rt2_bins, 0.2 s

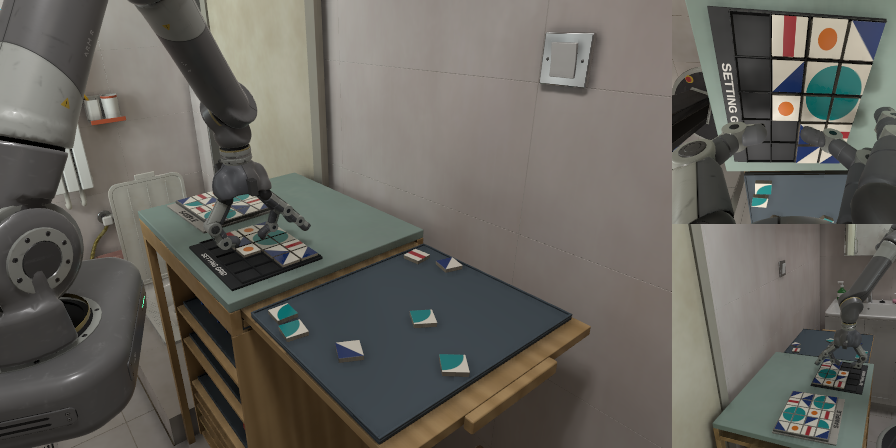R 343 396 894, 3 1 -100, 94 33 4, 41, tips 0 -33 158, 30 118 162, 0 31 161, -30 119 162. Base. Camera 285 -550 1341, 23 88 -41, 96 -27 -3

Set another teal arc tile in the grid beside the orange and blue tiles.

0 133 95 135 128 129 124 184 128 128 128 128 131 126 128 128 128 128 129 127 128 128 128
